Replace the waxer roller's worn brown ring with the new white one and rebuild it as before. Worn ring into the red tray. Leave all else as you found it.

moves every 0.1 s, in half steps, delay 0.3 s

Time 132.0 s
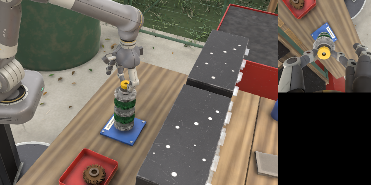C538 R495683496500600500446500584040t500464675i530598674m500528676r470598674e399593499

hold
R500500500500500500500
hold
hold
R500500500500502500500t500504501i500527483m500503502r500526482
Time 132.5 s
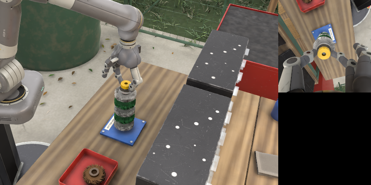C538 R495683496500600500432500573039t500464675i530598674m500527676r470598674e399593498

hold
R500500500500504500500r500520486
R500500500500506500500t500508498i500503497m500486496r500504497
R500500500500516500500t500517494i500497503m500471489r500496503
R500500500500532500500t500525490i500493506m500462482r500492506
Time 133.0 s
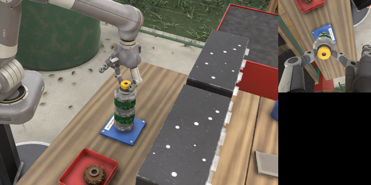C538 R495683496500600500433500574040t500467676i530622660m500530678r470620660e399593498

R500498500500560500500i500492506m500464484r500492506
R500498500500584500500t500526490i500492506m500462483r500492506
R500498500500594500500i500492506r500492505
R502498500500596500500i500492505r500492505
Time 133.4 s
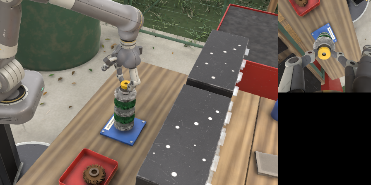C538 R495683496500600500449500586034t500469675i530619662m500526677r470618662e399593499

R502498500500594500500t500525491i500492505r500492505
R502498500500596500500
R502498500500596498500i500494503r500494504
R502498500500596498500i500494503r500493504
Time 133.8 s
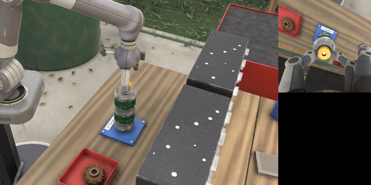C538 R496683496500600500517500598034t500469675i530608670m500526677r470608668e399593499

R502498498500596500500i500495503r500493504
R502498498500596500500i500495502r500493503
R500498498500596500500
R500498498500596500500
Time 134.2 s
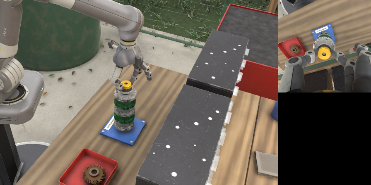C538 R496683496500600500579500561034t500469675i530601674m500526677r470600673e399593500

R500498498500596500500i500498501
R500498498500596500500
R500498498500596500500
R500498498500596500500
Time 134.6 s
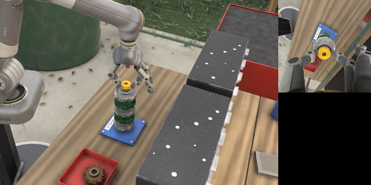C538 R496683496500600500600500492034t500469675i530596675m500526677r470594676e400593501

R500498498500596500500
R498498498500596500500
R498498498500596500500
R498498498500596500500
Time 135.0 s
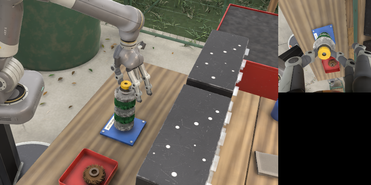C538 R496683495500600500569500427034t500469675i530595676m500526677r470594676e400593502

R498498498500596500500
R498498498502596500500
R498498498500596500500
R498498500500596500500
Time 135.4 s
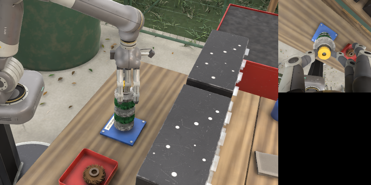C538 R496683495500600500502500400034t500469675i530595676m500526677r470594676e399593503

R498498500500594500500
R498498500500596500500
R498498500500596500500
R498498500500588500500
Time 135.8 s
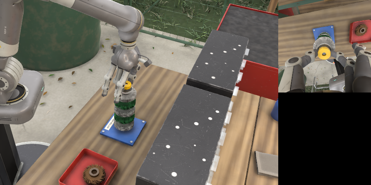C538 R495683495500600500434500425034t500469675i530595676m500526677r470594676e399593504

R498498500500572500500
R498498500500548500500
R498498500500522500500
hold
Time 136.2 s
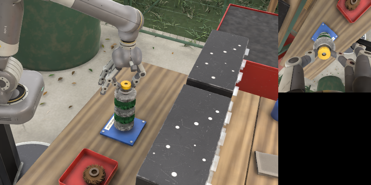C538 R495683495500600500401500484034t500469675i530595676m500526677r470594676e399593505

hold
Rt500521493m500469487
R498498500500496500500t500508498m500488497
R498498500500494500500t500499500m500501500
R498498500500492500500t500498500m500502500
